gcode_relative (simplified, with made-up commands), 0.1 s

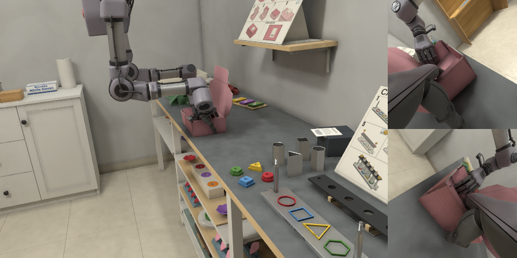R 382 -117 823, 42 8 -90, -4 100 7, 30, tips 15 28 124, 23 74 125, 5 71 126, -13 67 122, -32 66 110. L 355 116 816, 10 -2 -99, 4 100 -2, 96, tips 15 12 123, 25 -99 126, 5 -107 125, -16 -106 122, -39 -101 104. Base. Camera 49 -1466 1318, 17 93 -33, 98 -21 -8

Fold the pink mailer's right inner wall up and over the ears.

T1 G91 G1 X-0.9 Y-0.8 Z0.0 A0.5 B0.2 C0.0 S26.4
T1 M100 (thumb) 0.0 2.0 0.0
T1 M100 (index) 0.0 0.9 1.2
T1 M100 (little) 0.4 -2.0 0.0
